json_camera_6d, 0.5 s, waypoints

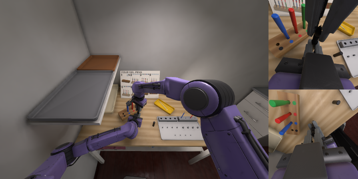R 32 149 668, 0 76 65, 78 41 -48, 12. L 31 203 715, 27 -16 95, 95 21 -23, 11. Base. Camera 1491, 0 -76 -65
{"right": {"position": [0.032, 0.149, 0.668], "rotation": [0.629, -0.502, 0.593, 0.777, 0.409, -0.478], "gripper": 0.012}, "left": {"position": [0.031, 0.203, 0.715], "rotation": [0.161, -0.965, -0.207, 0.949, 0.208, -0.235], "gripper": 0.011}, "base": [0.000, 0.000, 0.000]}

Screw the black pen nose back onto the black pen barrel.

{"right": {"position": [0.032, 0.150, 0.668], "rotation": [0.508, -0.561, 0.654, 0.862, 0.334, -0.383], "gripper": 0.027}, "left": {"position": [0.032, 0.203, 0.715], "rotation": [0.160, -0.966, -0.204, 0.949, 0.207, -0.235], "gripper": 0.000}, "base": [0.000, 0.000, 0.000]}
